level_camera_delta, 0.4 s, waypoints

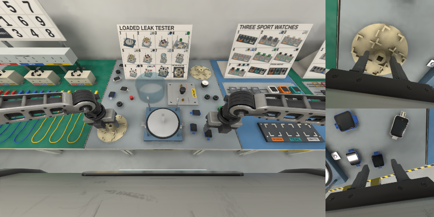R 229 472 182, 0 100 0, 100 0 -9, 57. L -258 501 213, 1 100 1, 100 -1 10, 53. Base. Head 0 58. Camera 527, 0 85 53, 100 0 0

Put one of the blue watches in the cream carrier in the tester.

R500500500 L500496500500500500447 B500500500
